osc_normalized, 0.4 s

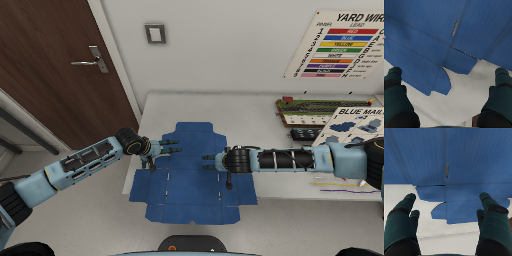R 431 -110 856, 40 12 -91, -5 99 11, 112, tips 18 -66 131, 19 66 131, -19 66 131, -19 -66 131. L 463 138 857, 27 -29 -92, -29 89 -36, 112, tips 19 87 119, 19 -86 120, -19 -86 120, -19 86 120. Base. Head 1 53. Camera 127 1 1504, 60 1 -80, 2 -100 0

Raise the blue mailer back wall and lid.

[-0.105, 0.148, -0.001, -0.003, -0.113, 0.094, -1.00, 0.000, 0.000, 0.000, 0.000, 0.000, 0.000, 0.000, 0.000, 0.000, 0.000, 0.000, 0.000, 0.039, 0.152, 0.053, -0.307, 0.151, 0.287, -1.00, -0.001, -0.031, 0.015, 0.000, 0.034, 0.025, 0.000, 0.034, 0.025, 0.000, -0.035, 0.025, 0.000, 0.000, 0.000, 0.000, 0.000]
